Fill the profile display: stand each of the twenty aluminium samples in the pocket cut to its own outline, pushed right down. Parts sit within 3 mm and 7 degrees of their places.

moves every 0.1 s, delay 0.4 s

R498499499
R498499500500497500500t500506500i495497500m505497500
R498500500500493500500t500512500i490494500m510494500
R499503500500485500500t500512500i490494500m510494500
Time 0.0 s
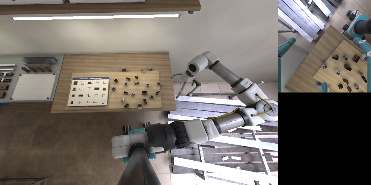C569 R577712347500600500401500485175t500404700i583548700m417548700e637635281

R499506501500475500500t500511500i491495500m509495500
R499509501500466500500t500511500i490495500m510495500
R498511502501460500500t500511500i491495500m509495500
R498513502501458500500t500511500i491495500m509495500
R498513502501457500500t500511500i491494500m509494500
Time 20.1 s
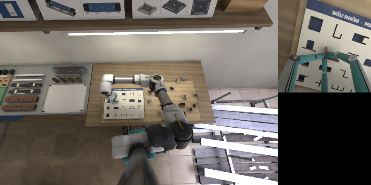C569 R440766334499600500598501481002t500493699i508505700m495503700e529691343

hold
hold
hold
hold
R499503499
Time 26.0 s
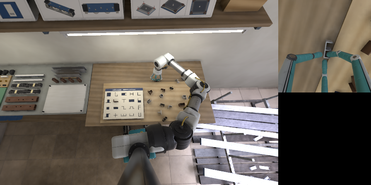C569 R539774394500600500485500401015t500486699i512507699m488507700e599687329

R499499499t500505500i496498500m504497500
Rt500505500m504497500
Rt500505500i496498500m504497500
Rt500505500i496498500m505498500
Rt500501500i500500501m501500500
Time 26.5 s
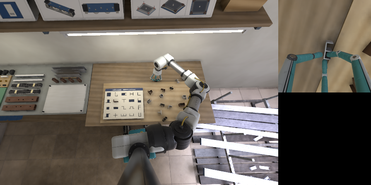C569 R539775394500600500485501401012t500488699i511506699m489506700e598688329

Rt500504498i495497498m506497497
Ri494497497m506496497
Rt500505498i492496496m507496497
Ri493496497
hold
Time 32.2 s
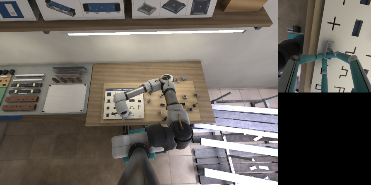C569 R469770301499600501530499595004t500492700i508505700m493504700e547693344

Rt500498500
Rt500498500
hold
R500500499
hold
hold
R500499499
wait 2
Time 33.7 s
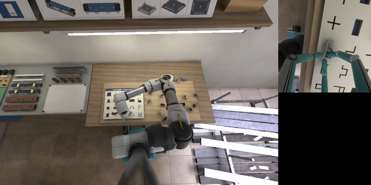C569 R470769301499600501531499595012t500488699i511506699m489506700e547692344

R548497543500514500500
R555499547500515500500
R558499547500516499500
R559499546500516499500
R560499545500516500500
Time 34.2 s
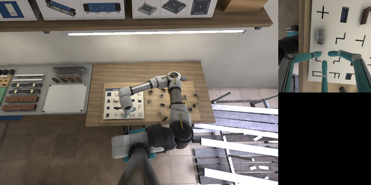C569 R480763310499600501539499592023t500482699i515509699m485509700e558687346

R561499544500516500500
R562499542500517500500
R563499541500517499500
R564499540500517499500
R565499538500516499500
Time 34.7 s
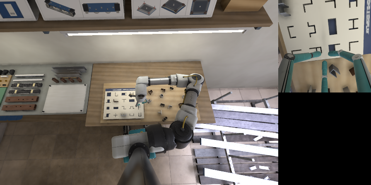C569 R504763331499600501560500580024t500482699i516509700m484509700e589680338

R566499536500516500500
R567498535500516500500
R568498534500516500500
R569499532500516499500
R568499530500516499500e522485472
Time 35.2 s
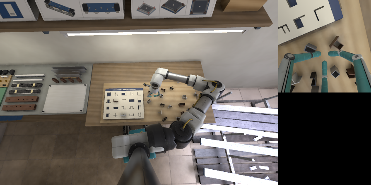C569 R532763349500600500578500563024t500482699i516509700m484509700e612673323

R566499527501516499500e518487475
R557502523501513499500
R545506516501510500500
R528508510500506500500
R514508504500504500500
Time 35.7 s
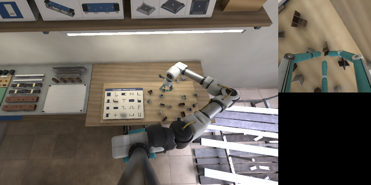C569 R561763364500600499591500542024t500482699i516509700m484509700e625667309

R504506501
hold
hold
hold
hold
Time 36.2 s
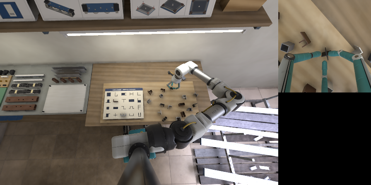C569 R576766370499600500595501530024t500482699i516509700m484509700e628665303

hold
hold
R498498499
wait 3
R499502499
R499506499
R500512498
R499515498
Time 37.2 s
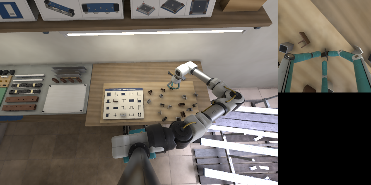C569 R576767370500600500595500530024t500482699i516509700m484509700e628666304

R499514498
R499510499
hold
hold
hold
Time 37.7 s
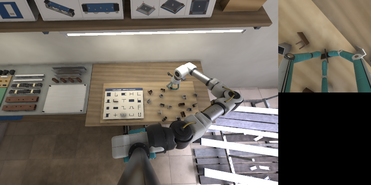C569 R576771370500600500595500530024t500482699i516509700m484509700e628667304

Rt500502500i498499500m503498500
Rt500504500i496498500m505497500
Rt500504500i496498500
Rt500504500i496497500m505497500
Rt500504500i496497500m505497500
Rt500504500i496498500m505497500
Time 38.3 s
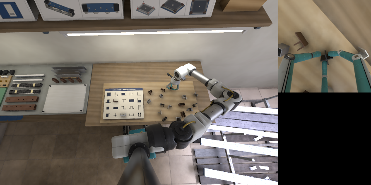C569 R576773370500600500595500530021t500483699i515508699m486508700e627668305

Rt500504501i499500500m501500500
R499499499t500504500
Rt500505500
Rt500502500i497499499m504498499
Rt500504498i492496497m509496497
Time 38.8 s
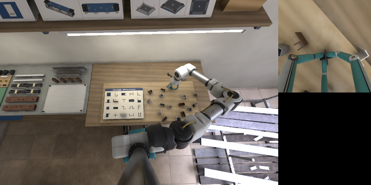C569 R576773370500600500595500530009t500490699i511505700m491504700e627668305

hold
Rt500504498i492496497m509496496
Ri492497498m509496497
hold
hold
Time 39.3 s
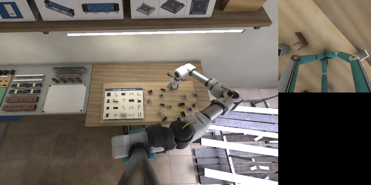C569 R576773370500600500595500530005t500495699i510505700m491504700e627668305

R498490498t500503499
R495479497
R485466492501498500500
R472460485500497500500
R454467476500495499500
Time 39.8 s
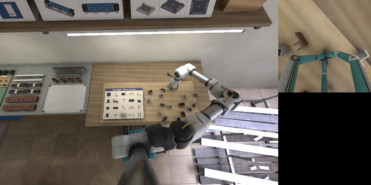C569 R576773370500600500595500530004t500495699i510504700m491504700e627668305

R440478470500494499500
R431490465500493499500
R428496463499492500500e481507528
R427498462499492500500
R428499462499492500500i492498497m509495496
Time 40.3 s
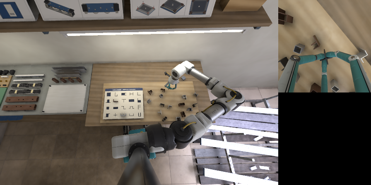C569 R566760365500600501594500534004t500495699i510504700m491504700e628665304

R427499462500492500500
R427499462500492501500
R427499462500493501500
R427499462500493501500
R427499462500492500500e437518538
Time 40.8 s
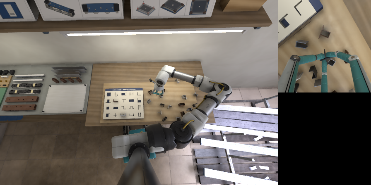C569 R535759349501600500590499545004t500495699i509504700m491504700e618669318

R427499462500492500500e431517535
R428499462500492500500e427515531
R428499462500493501500
R428499462500492501500
R427499462500492501500
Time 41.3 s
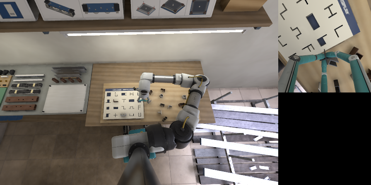C569 R504759333500600500584500555004t500495699i509504699m491503700e595678335

R427499462500492500500
R428499462500493500500
R431499464500493500500
R437500466500493501500
R450508473
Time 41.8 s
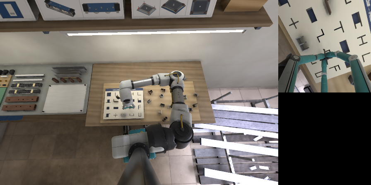C569 R474759317500600500577500564004t500495699i509504699m491503700e561684346

R465516481501496501500
R482520490
R492518495
R498512499500500501500
hold
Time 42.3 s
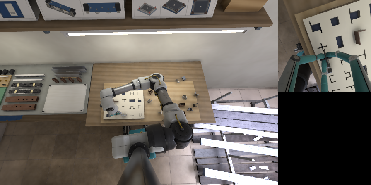C569 R448761303500600500570500571004t500495699i509504699m491503700e529688344

hold
hold
hold
hold
hold
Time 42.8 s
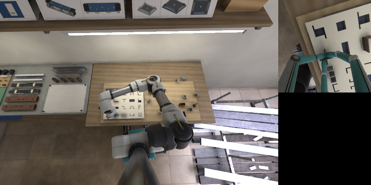C569 R445767302500600501569500572004t500495699i509504699m491503700e524691342

R500500498
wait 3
R500500500500498499500
R500500500500496499500
R499501500
R499501500
R499503499
R500504499
